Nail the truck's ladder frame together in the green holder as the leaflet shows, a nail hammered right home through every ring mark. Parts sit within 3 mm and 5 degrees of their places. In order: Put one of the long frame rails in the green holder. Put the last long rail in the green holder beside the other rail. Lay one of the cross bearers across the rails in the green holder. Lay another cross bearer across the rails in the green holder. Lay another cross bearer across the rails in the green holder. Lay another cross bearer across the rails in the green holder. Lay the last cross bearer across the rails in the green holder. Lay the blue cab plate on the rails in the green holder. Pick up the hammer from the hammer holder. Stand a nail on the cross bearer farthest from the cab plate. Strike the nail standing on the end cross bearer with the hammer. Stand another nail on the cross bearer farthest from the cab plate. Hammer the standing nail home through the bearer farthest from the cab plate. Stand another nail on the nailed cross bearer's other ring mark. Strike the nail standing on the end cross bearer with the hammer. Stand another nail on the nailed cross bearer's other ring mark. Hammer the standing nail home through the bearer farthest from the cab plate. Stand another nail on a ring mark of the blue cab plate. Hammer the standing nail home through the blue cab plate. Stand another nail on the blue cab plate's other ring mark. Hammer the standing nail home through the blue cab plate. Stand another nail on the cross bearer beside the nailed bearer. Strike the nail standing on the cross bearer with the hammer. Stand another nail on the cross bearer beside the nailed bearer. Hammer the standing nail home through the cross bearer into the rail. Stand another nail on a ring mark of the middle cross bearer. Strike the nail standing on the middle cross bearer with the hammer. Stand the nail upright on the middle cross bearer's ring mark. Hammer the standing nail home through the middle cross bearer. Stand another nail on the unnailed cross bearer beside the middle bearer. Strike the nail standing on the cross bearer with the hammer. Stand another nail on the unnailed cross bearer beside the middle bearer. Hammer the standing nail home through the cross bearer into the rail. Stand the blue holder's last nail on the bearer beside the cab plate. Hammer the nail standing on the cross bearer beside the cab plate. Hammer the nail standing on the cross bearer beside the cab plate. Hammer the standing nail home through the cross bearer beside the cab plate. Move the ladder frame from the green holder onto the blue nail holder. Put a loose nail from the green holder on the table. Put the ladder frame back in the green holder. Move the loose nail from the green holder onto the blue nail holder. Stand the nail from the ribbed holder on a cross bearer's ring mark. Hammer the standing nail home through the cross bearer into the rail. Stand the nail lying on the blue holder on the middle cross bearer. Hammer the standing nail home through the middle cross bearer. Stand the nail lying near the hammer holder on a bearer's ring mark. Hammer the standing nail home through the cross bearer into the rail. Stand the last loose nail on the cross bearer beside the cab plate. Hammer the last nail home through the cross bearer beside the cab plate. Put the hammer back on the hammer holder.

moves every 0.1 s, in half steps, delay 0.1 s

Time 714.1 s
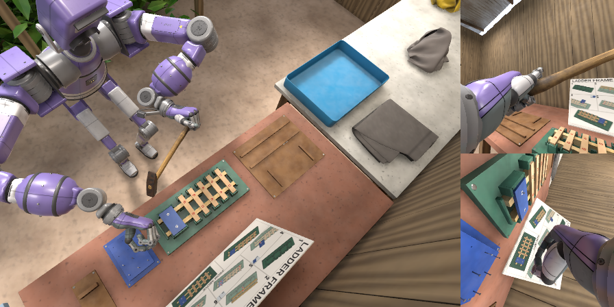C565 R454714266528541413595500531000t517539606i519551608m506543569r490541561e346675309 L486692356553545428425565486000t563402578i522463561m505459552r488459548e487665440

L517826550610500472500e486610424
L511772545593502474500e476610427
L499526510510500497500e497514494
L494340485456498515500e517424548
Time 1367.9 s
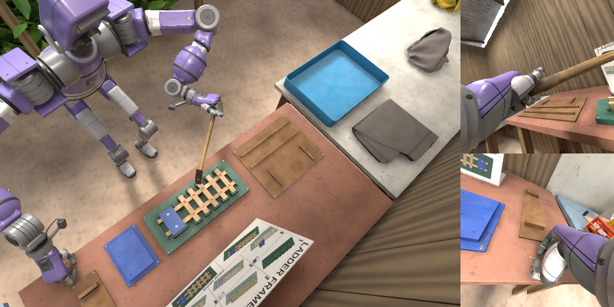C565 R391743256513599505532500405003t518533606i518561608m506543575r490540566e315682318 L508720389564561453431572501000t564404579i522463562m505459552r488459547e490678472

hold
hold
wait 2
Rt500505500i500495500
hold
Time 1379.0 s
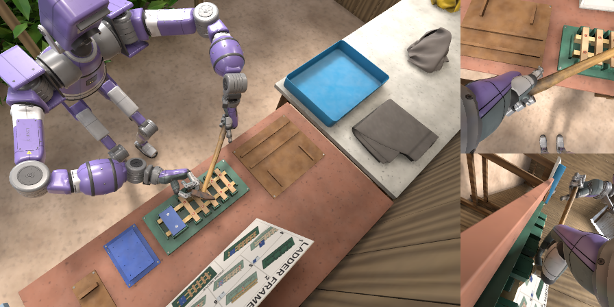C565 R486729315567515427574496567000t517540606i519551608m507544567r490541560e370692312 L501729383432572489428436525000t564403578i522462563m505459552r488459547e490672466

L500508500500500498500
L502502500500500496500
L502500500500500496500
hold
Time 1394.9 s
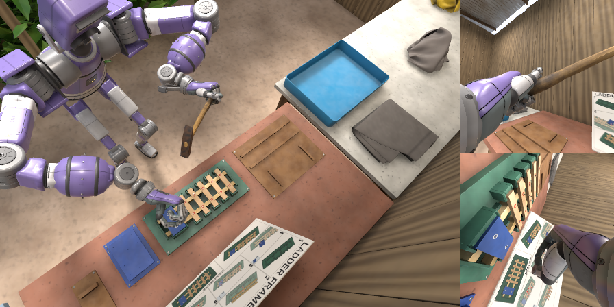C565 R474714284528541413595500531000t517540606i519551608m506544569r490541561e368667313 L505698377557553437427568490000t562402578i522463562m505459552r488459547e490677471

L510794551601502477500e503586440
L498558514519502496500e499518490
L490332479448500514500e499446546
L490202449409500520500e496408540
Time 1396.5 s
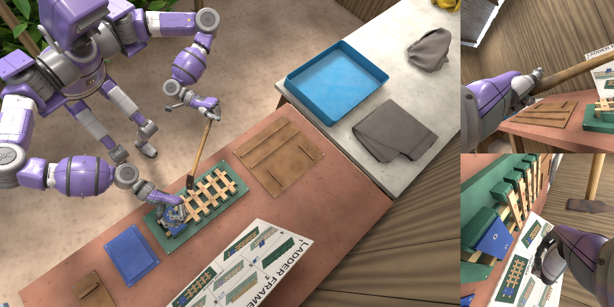C565 R474714284528541413595500531000t518539605i520551607m506544568r490541561e368667313 L506716381560562450431572506000t562403578i522463562m505459552r488459547e491680470

L494360477449500510500e497464512
Ri500498499 L492278463420502517500e495442511
L495446493479502506500e497488506
Rt500502499 L506690533564500487500e505550492
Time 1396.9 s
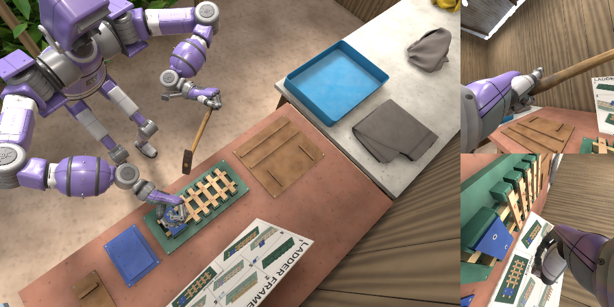C565 R474714284528541413595500531000t518539605i520551607m506544568r490541561e368667313 L505687375557545431427566484000t564403578i522463561m505459552r488459548e490673472

Rt500502500 L516826552609500478500e506594460
L510796551601500479500e503590438
L496558514519500496500e501518490
L492334479448500514500e499444546
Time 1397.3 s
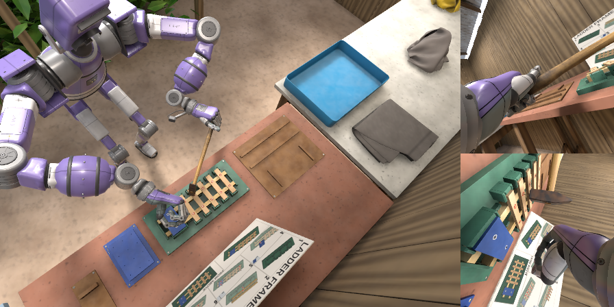C565 R474714284528541413595500531000t517539606i520551607m506544568r490541561e368667313 L507740384564568464435573523000t556393567i523461563m506461555r489464553e491687466

L493202453409500522500e493408542
L487210452407500520500t499501503e494420515
L492444495483500504500e499486508
L506696533568500485500t501502502e505552492
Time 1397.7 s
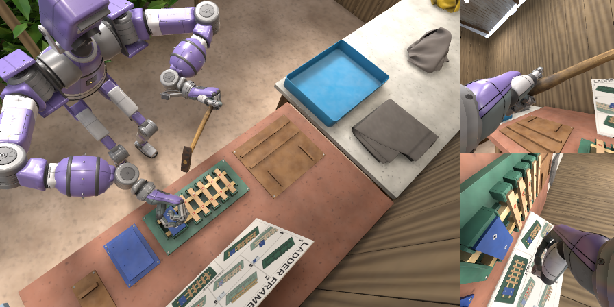C565 R474714284528541413595500531000t517539606i520551607m506544568r490541561e368667313 L504687375556545431426565483000t563402578i522463561m505459552r488459548e490674472

L516826554611500476500t502503503e507586458
L511786549599500477500e503584436
L498558514521500496500e499520488
L492332479448500514500e499446548
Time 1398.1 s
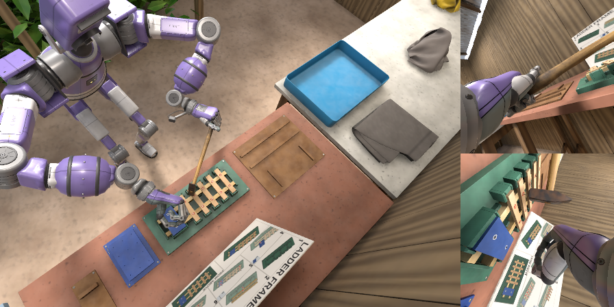C565 R474714284528541413595500531000t517539606i520551607m506544568r490541561e368667313 L507741385564568464436573524000t555393567i523461563m506461555r489465553e491687466

L491198451409500520500e497408548
L487202450405500520500t499502503e494416515
L494442495483500504500e497484506
L508692533566500485500t501502501e503550488
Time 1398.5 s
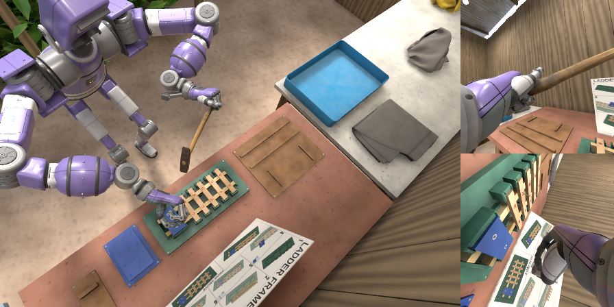C565 R474714284528541413595500531000t517539606i520551607m506544568r490541561e368667313 L504688375556545431427566483000t562402578i522463561m505459552r488459548e490674472

L516824554611500478500e505590458
L511788549599500479500e501588434
L497550512517500496500e501514490
L490328479448500514500e499444546
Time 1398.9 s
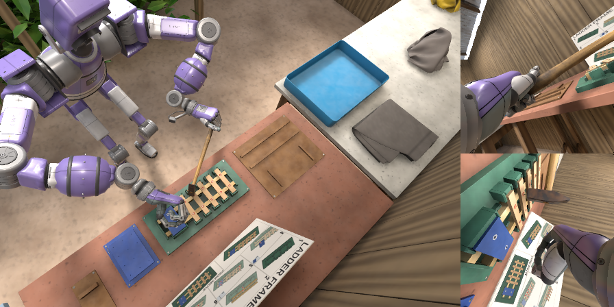C565 R474714284528541413595500531000t517539606i520551607m506544568r490541561e368667313 L507742385564568464435573523000t552393567i523461563m506461555r489465553e491687466

Ri500499499 L491198451411500520500e495410546
L487210450407500520500t500501503e494420513
L495436493481500504500t500500501e499480508
Rt500501499 L506692533568500485500t501501502e505548492
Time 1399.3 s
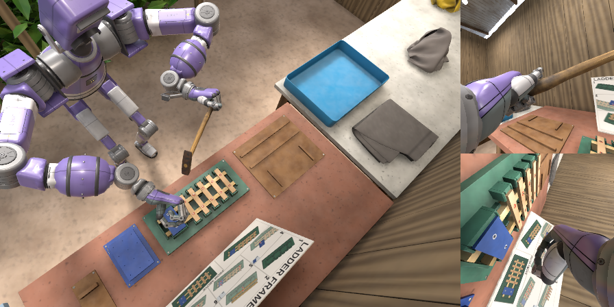C565 R474714284528541413595500531000t517539606i520551607m506544568r490541561e368667313 L505688375557545431427566483000t563402578i522463561m505459552r488459548e490674472

L516820554609500476500e505586456
L511784549597500478500e501588436
L496556514519500496500e501516490
L490334479448500514500e499446544
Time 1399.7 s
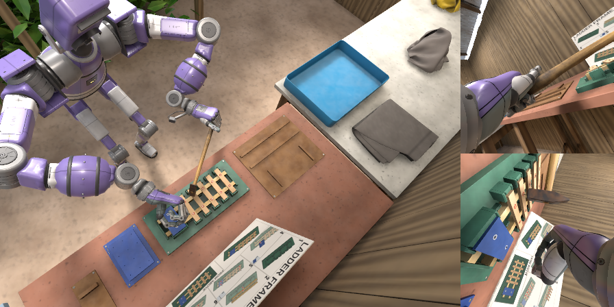C565 R474714284528541413595500531000t517539606i520551607m506544568r490541561e368667313 L507741385564568464435573524000t556393568i523461563m506461555r489465553e491687466

L491204453409500520500t505508509e497410548
L487200450405500520500e494420517
Rt500502499 L494438495481500506500e497480506
Ri500498499 L508692533566500485500e505548494
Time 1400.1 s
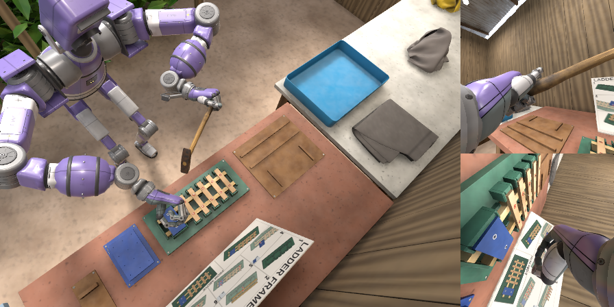C565 R474714284528541413595500531000t517539606i520551607m506544568r490541561e368667313 L504688375557546431427566483000t563402578i522463561m505459552r488459548e490674472

L516826552611500476500e507590458
L511790549601502477500e501588436
L497552512519500496500e501516492
L490332479448498516500e499446544
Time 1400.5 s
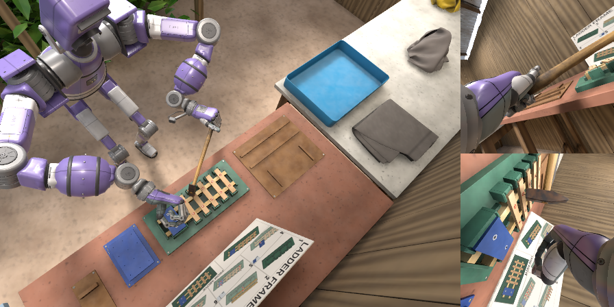C565 R474714284528541413595500531000t517539606i520551607m506544568r490541561e368667313 L507742385564568465436573524000t554393567i523461563m506461555r489465552e491688466

L491202451409500522500e495406542
L487206450405502518500t499502502e494418517
L492442495484500502500e499486508
L508694535568500485500t502502502e503550490
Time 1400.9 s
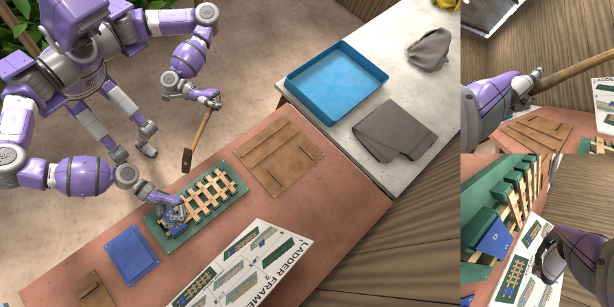C565 R474714284528541413595500531000t517539606i520551607m506544568r490541561e368667313 L504688375557545431427566483000t562402578i522463561m505459552r488459548e490674472

R504504500500500500500 L516828554613500478500e505590458
L510796551601500477500e501588432
L498556514519500496500t500501501e499518488
L492352483456500513500e501450548
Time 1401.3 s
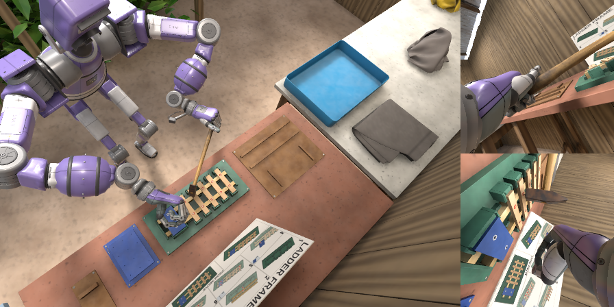C565 R474714284528541413595500531000t517539606i520551607m506544568r490541561e368667313 L507743385564568465435573523000t555393568i523460563m506461555r489465552e491688466

L493338475459502510500e500440538
L495426487484502502500t499501502
Lt500502502
Lt501501501
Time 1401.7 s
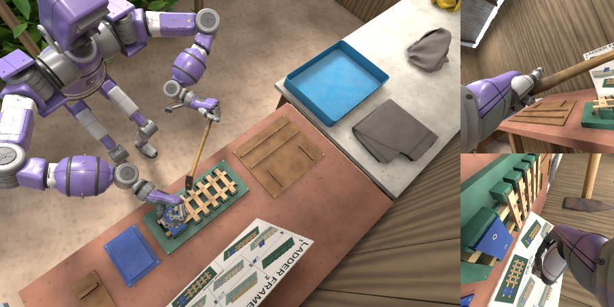C565 R474714284528541413595500531000t517539606i520551607m506544568r490541561e368667313 L506718381560562450431572507000t563403579i522463562m505459552r488459547e491680470

hold
L498496502496500502500
L495424487467500508500
L494296463421500520500e495452510
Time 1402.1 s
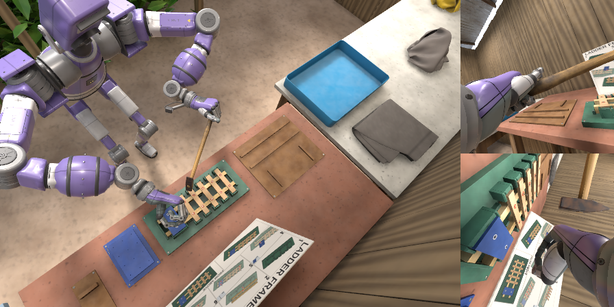C565 R474714284528541413595500531000t517539606i520551607m506544568r490541561e368667313 L506717381560562449431572506000t564404579i522463562m505459552r488459547e490680471

L493342473440500514500
L500576516523500496500e500522498
L513780546593498482500e507576475
L516840556613500474500e503598434
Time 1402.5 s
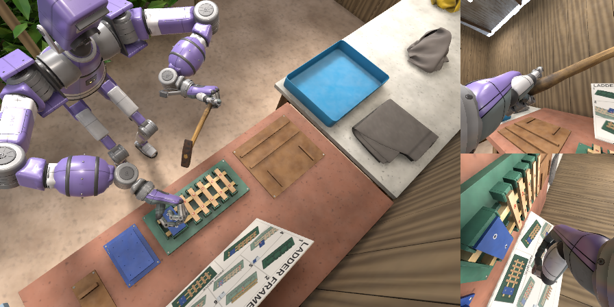C565 R474714284528541413595500531000t517539606i520551607m506544568r490541561e368667313 L506711379559558444429571500000t564403578i522463562m505459552r488459547e491681469

L502682532562502487500e501554458
L490436497479500508500e499480524
L490252461425500520500e498424554
L488172442397500521500e497404532
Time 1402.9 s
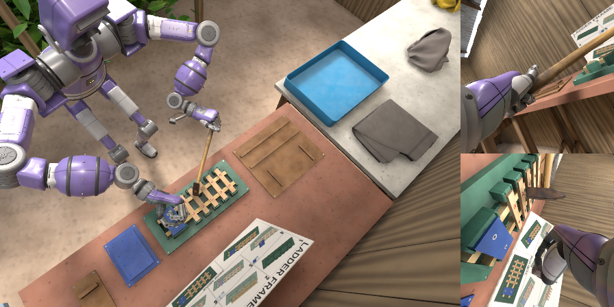C565 R475714284528541413595500531000t517539606i520551607m506544568r490541561e368667313 L507727383561564453431572509000t563402577i522463563m505459552r488459547e491681470

L489308471438502511500t498500501
L500580518529502493500t500501501e500522502
L513776546595500480500t502503503e505572474
L514838556615500474500e503596434
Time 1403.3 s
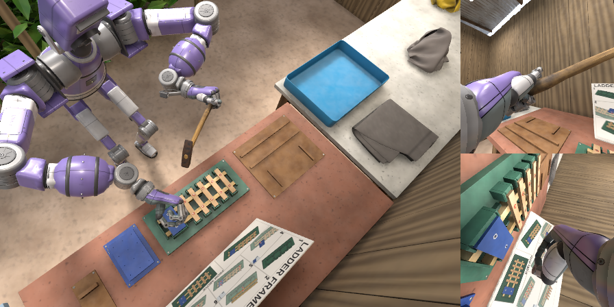C565 R474714284528541413595500531000t517539606i520551607m506544568r490541561e368667313 L506711379559558443429571499000t563403578i522463562m505459552r488459547e491681469

L504686535e499558454
L492432495479500508500e499478524
L490250461425500520500e498418552
L488178444401500521500e496406534
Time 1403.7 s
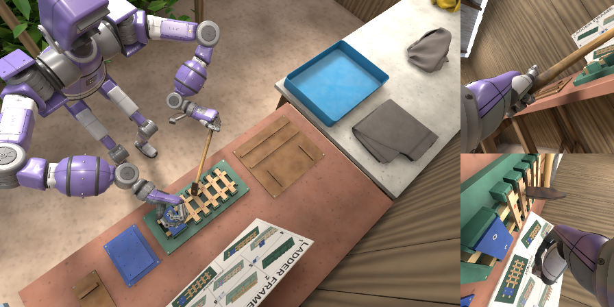C565 R475714284528541413595500531000t517539606i520551607m506544568r490541561e368667313 L506727383561564453431572509000t563402578i522463563m505459552r488459547e491681470

L489298471t498500500
L500578518527500495500t500501501e502520502
L513778544595500480500e507572477
L516842556617502475500e503598438
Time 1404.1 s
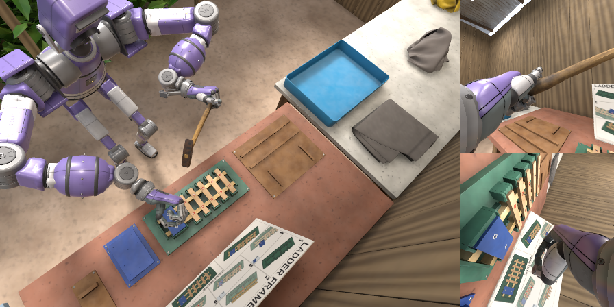C565 R474714284528541413595500531000t517539606i520551607m506544568r490541561e368667313 L506711379559558444429570499000t562402578i522463562m505459552r488459547e491682469

L504680533564502485500
L492428495479500508500e499478526
L490252461425500520500e498420552
L488176444399500521500e496404534
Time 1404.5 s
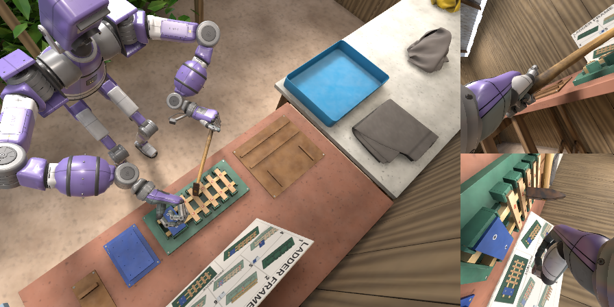C565 R475714284528541413595500531000t517539606i520551607m506544568r490541561e368667313 L507727382560564452431572509000t562402577i522463563m505459552r488459547e491681470

L489308473438502511500t498500500
L500570516525500493500t501501501e502516500
L513778546595500480500e505572472
L516832554615500474500e503598436
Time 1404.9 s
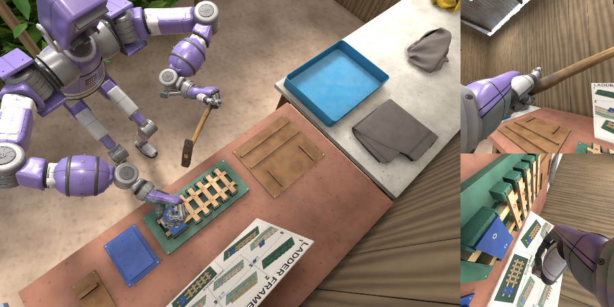C565 R474714284528541413595500531000t517539606i520551607m506544568r490541561e368667313 L505712379559558444429571499000t563403578i522463562m505459552r488459547e491681469

L504686535564500485500e501558458
L490428495477500508500e499476524
L492252465425498520500e500418556
L490178447401500523500e495406532
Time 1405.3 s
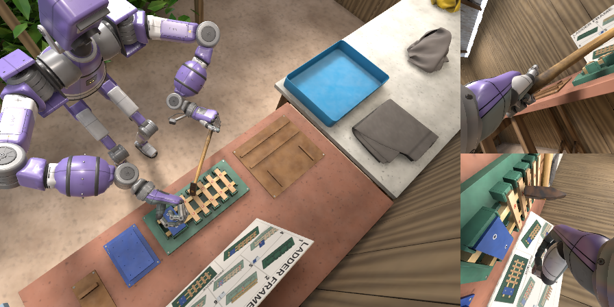C565 R474714284528541413595500531000t517539606i520551607m506544568r490541561e368667313 L506727382561564453431572509000t563402577i522463562m505459552r488459548e491682470

L489300469436502513500t498500501
L500584518529500493500t501501501e502520500
L513776546593500478500e505572472
L514838556615500474500e503596434
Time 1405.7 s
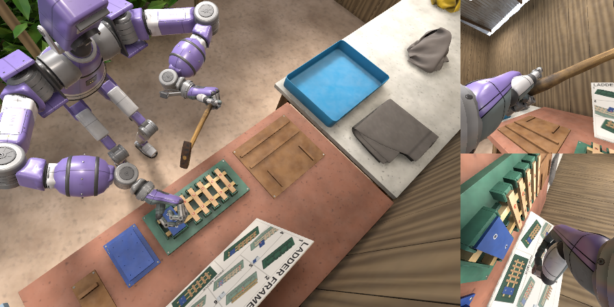C565 R474714284528541413595500531000t517539606i520551607m506544568r490541561e368667313 L506712379559558444429571499000t563402578i522463562m505459552r488459547e491681469

L502680532e499560456
L492426495479500508500e499476526
L492252463425498520500e500420554
L490172445397500523500e495404532
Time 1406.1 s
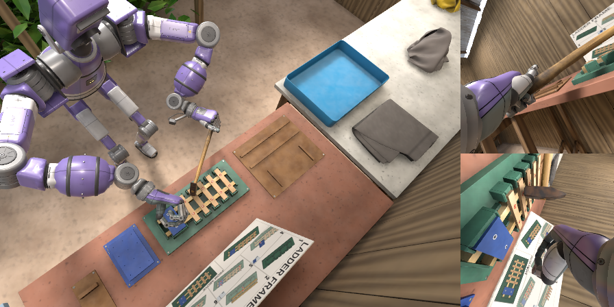C565 R475714284528541413595500531000t517539606i520551607m506544568r490541561e368667313 L506728383561564453431572510000t563401577i522463562m505459552r488459548e491682470

L489298469434502513500t499501501
L500582518529500493500t500501501e502518500
L515776546595500480500t502503503e503576472
L516834556615500476500t503503502e501598434
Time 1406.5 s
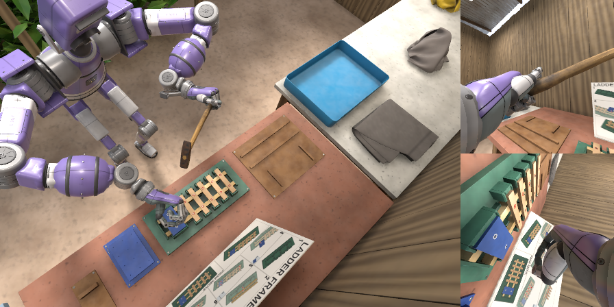C565 R474714284528541413595500531000t517539606i520551607m506544568r490541561e368667313 L506712379559558444429571499000t562402578i522463562m505459552r488459547e491682469

L502684534564502485500e499558454
L490432495479500506500e500480522
L494326479452498515500e499442546
L496382483473500507500e499456524
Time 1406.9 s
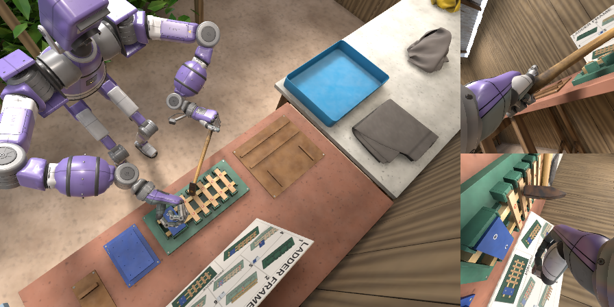C565 R474714284528541413595500531000t517539606i520551607m506544568r490541561e368667313 L506729383561564453432572511000t562402577i522463562m505459552r488459548e491683469

Lt500501501
L500498500500500500500t501502502
hold
L497422488471500507500e497480508
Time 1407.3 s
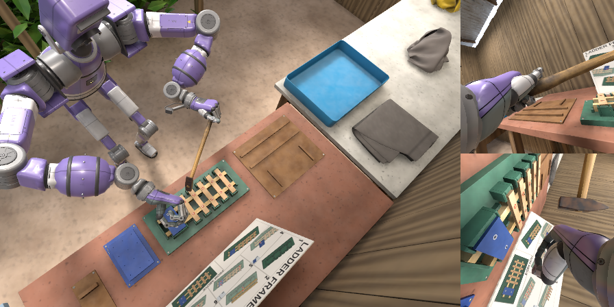C565 R475714284528541413595500531000t517539606i520551607m506544568r490541561e368667313 L506720381560562449431572507000t563403579i522463562m505459552r488459548e491681470

L494290463424500516500t501501501e495448510
L493338473440500514500
L500580518525500497500e500524498
L513780546593500482500e505576474
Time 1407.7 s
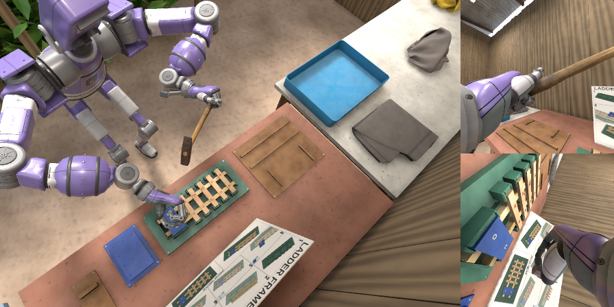C565 R474714284528541413595500531000t517539606i520551607m506544568r490541561e368667313 L504694376557548433427567486000t564403578i522462561m505459552r488459548e490676471

L516842556615500474500e503602436
L504684533562502485500e499558454
L492430495477500508500e499478524
L490252463425498520500e500422554
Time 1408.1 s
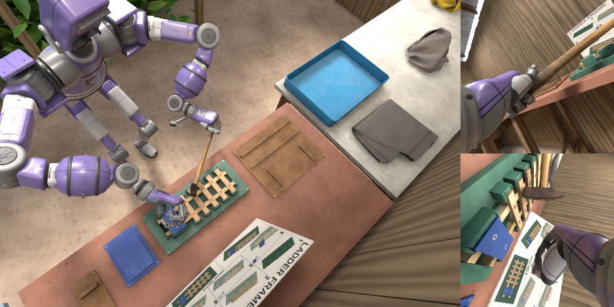C565 R474714284528541413595500531000t517539606i520551607m506544568r490541561e368667313 L507741385563567461434573519000t558396570i523461562m506460554r488463550e491687467

L488178444401500523500e496406534
L489304471436502513500t498500501
L500578518529500493500t501501501e502520502
L513778546595500478500e505572472
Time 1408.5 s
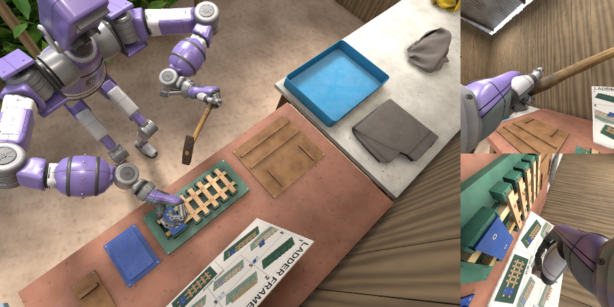C565 R474714284528541413595500531000t517539606i520551607m506544568r490541561e368667313 L504695376556548433427566486000t562402578i522462561m505459552r488459547e490677471

L516840554615500474500e503596434
L504684533564502485500
L492426495479500508500e501472528
L490252463425500520500e500418556
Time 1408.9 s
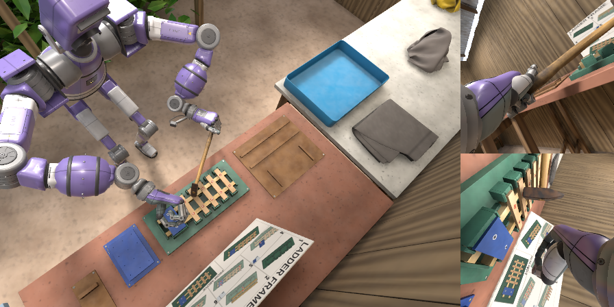C565 R474714284528541413595500531000t517539606i520551607m506544568r490541561e368667313 L507741385563567461434573519000t558396570i523461562m506460554r488463550e491686467

L488178446399500521500e495406530
L489302471436500513500t497500501e496446516
L500584518531500495500t500501501e502520502
L513776544595500480500t502503503e505576474
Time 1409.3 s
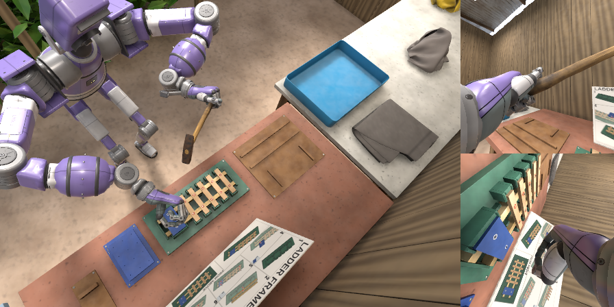C565 R474714284528541413595500531000t517539606i520551607m506544568r490541561e368667313 L505695376557548433427566486000t562402578i522462561m505459552r488459547e490677471

L514838556615500474500e503600434
L504680533562502485500
L492430495479502508500e499474526
L490250461425500520500e498418552
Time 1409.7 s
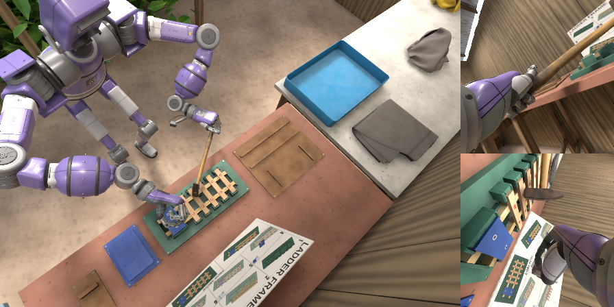C565 R474714284528541413595500531000t517539606i520551607m506544568r490541561e368667313 L507741385563568461434572519000t557396571i523461563m506461554r488463549e491687467

L488174444399500521500e496406536
L489310473438502511500t498500500
L502578518527500493500t501501501e502520502
L513778546595500480500e505572472
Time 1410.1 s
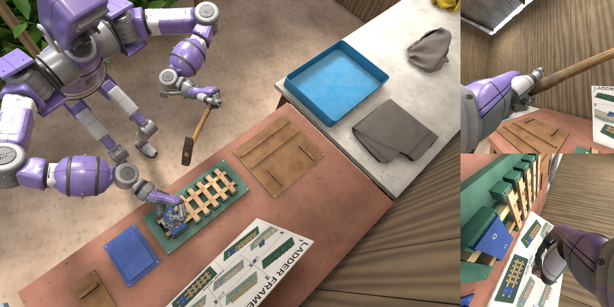C565 R474714284528541413595500531000t517539606i520551607m506544568r490541561e368667313 L504695376556548433427566486000t562402577i522462561m505459552r488459547e490677471

L516840556617500475500e501598432
L504686533566502485500
L492426495477500508500e499474524
L492252465425498520500e500422556
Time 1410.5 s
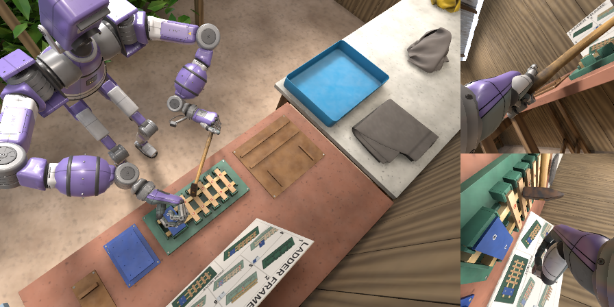C565 R474714284528541413595500531000t517539606i520551607m506544568r490541561e368667313 L507742384563568461434573520000t558396570i523461563m506460554r488463550e491687467

L488170444397500521500e496404536
L487300468436502511500t497500501e496446516
L500578516529500495500t500501501e502518500
L515778546595500480500t502503502e505574474
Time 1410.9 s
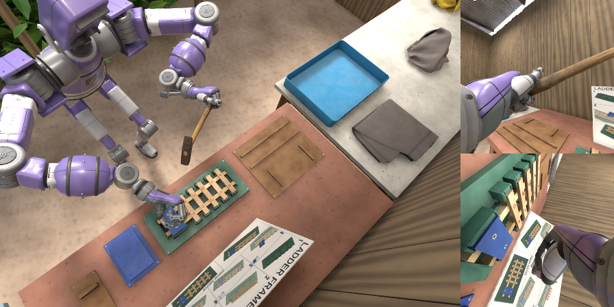C565 R474714284528541413595500531000t517539606i520551607m506544568r490541561e368667313 L504695376557548433427567486000t562402578i522463561m505459552r488459548e490677471

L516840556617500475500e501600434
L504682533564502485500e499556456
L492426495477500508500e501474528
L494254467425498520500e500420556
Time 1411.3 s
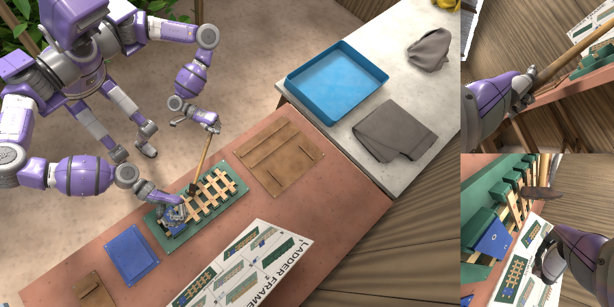C565 R474714284528541413595500531000t517539606i520551607m506544568r490541561e368667313 L507741384563567461434573520000t557396570i523461562m506460554r488463550e491687467

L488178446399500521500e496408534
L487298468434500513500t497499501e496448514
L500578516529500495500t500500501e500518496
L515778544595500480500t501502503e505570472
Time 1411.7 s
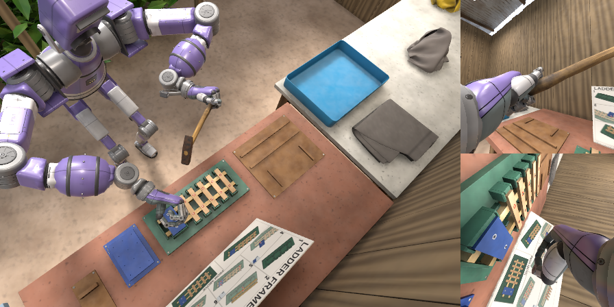C565 R474714284528541413595500531000t517539606i520551607m506544568r490541561e368667313 L504696376557548433427566486000t563403577i522462561m505459552r488459548e490677471

L516836556615500474500e501598434
L504684535564502485500
L492434497479500508500e499478524
L492326477452500515500e501438546
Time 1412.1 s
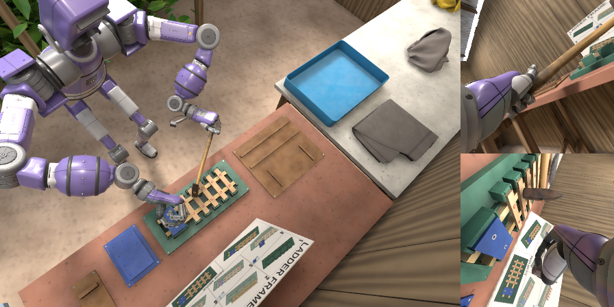C565 R474714284528541413595500531000t517539606i520551607m506544568r490541561e368667313 L507742385563568462434573520000t558396570i523461563m506461554r488463550e491687467

L494374481469502507500
L496462496t499501501
Lt501502502
Lt501501501
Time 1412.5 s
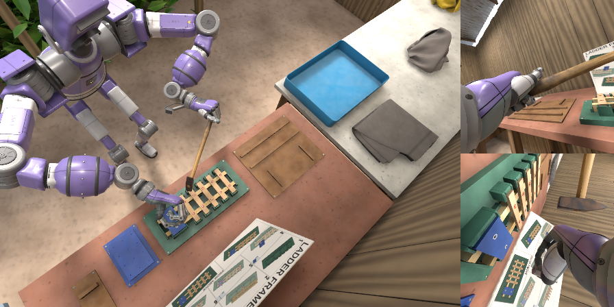C565 R474714284528541413595500531000t517539606i520551607m506544568r490541561e368667313 L506720381560562449431572506000t563403578i522463562m505459552r488459547e491681470

L498498500498500500500
R498500500500502498500t500501500i500499500 L498474496490500503500
R494500497507508495500t501492510i498509510m500500501r500500501 L497360475446500512500e496468514
R490500497513514489500t497469519i496534519m500500502r500499503 L492280463418498517500e497446508
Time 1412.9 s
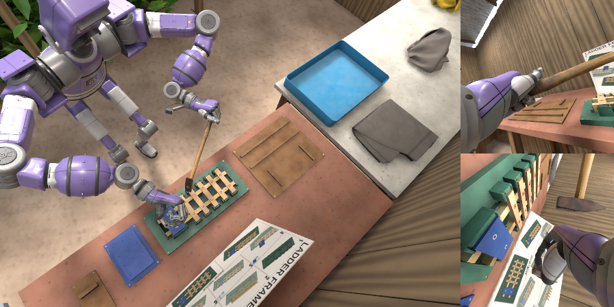C565 R474714284527541413595499530000t517539606i519551608m506544568r490541561e368667313 L506716380559560446430571503000t564404579i522463562m505459552r488459547e490679471

R485498494520520484500t498455516i496551514r500499505 L495446493477500506500e499486506
R483500492524524483500t500458507i498541505m500500505 L506700535566500489500e503550488
R487500493524526481500t500475499 L516826552609500478500e503590450
R483502492524526479500i500508498 L511796549601502477500e499594432
